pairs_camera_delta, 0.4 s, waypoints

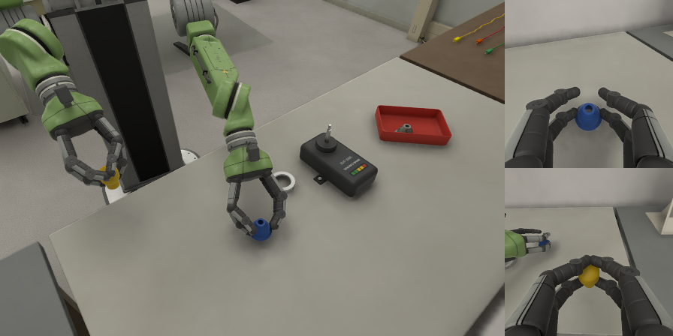R -246 10 564, 52 85 0, -76 47 -44, 0, tips 20 -2 144, 18 7 146, -18 14 146, -18 -14 146. L 17 107 621, 23 96 -15, -96 20 -19, 26, tips 19 21 147, 18 -21 147, -18 -24 148, -18 24 148. Base. Camera 1354, -1 -69 -72

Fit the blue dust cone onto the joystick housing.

R: position x=+0 y=-1 z=+0 thumb thumb_x=-1 thumb_y=+18 thumb_z=-11 index index_x=+0 index_y=-34 index_z=-22 middle middle_x=+0 middle_y=-33 middle_z=-18 ring ring_x=+0 ring_y=+35 ring_z=-20 | L: position x=+26 y=-70 z=-20 rotation rx=-0.1 ry=-0.3 rz=+0.0 grip=+1 thumb thumb_x=+0 thumb_y=+0 thumb_z=+0 index index_x=+0 index_y=-1 index_z=+0 middle middle_x=+0 middle_y=+6 middle_z=-2 ring ring_x=+0 ring_y=-7 ring_z=-2 | base forward=+0 left=-1 turn_left=+0.0
